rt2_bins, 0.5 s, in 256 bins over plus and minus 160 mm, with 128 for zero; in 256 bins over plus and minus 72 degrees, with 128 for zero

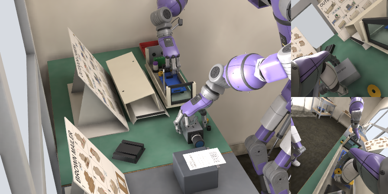R 454 -140 36, 0 0 -100, 0 100 0, 17, tips 16 30 124, 24 62 126, 6 63 125, -10 43 56. L 493 211 -6, 0 2 -100, -100 3 0, 71, tips 15 -4 125, 24 -89 126, 6 -90 125, -10 -40 66. Base. Camera 908 1471 959, -17 -83 -53, -97 24 -6

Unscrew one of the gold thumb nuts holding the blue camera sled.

0 128 128 129 129 128 189 207 128 117 130 129 135 130 128 133 129 128 128 128 128 128 128 128 128 128 68 128 128 128 128 128 128 128 128 128 128 128 128 128 128 128
